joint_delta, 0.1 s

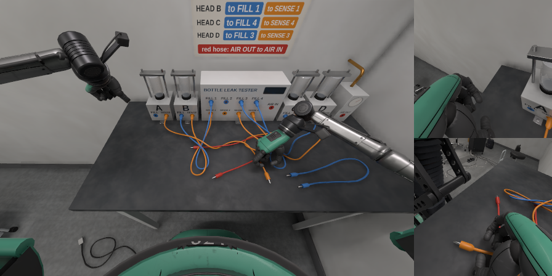R joints 44 56 -52 94 106 -90 -63, 356 -218 879, -36 -6 -93, -16 99 0, 14, tips 17 27 106, 17 67 108, 7 44 74, -10 40 66, -22 39 59. L joints 107 65 -103 114 55 -83 111, 531 298 1048, 21 -16 -96, -58 -82 1, 14, tips 17 -27 106, 17 -67 107, 7 -44 74, -10 -40 66, -21 -39 60. Torso joints 301. Base. Head 0 47. Camera 109 0 1351, 63 0 -78, 0 -100 0

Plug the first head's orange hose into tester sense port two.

R476525503537495526492499t500500500i500500500m500500500r500500500l500500499 L500500500501500499500501t500500500i500500500m500500500r500500500l499500500
